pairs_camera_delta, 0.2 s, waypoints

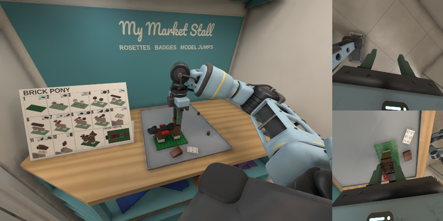R 51 40 511, 0 86 51, 29 49 -82, 30. L -92 1092 175, 23 93 30, -71 37 -60, 60. Base. Head -45 31. Camera 1286, 0 -86 -52

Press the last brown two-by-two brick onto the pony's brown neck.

R: position x=+0 y=+1 z=+1 grip=-30 | base forward=+0 left=+0 turn_left=+0.0
